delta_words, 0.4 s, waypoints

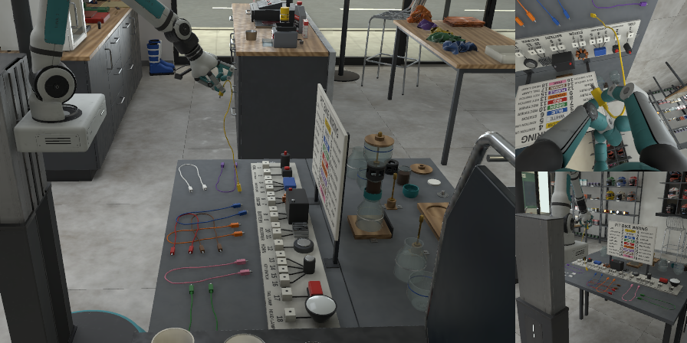R -114 587 1853, 54 82 19, 67 -55 49, 38, tips 0 28 100, 12 -3 142, 16 21 108, -16 21 108, -12 -2 142. Base. Camera 1022, 1 44 90, 100 -2 0

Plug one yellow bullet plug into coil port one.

R left 30 up 50 away 38 tipaway 21 cw 22 tipleft 4 open 1t500500500i488501493m500500500r500500500l512500493 B500500500
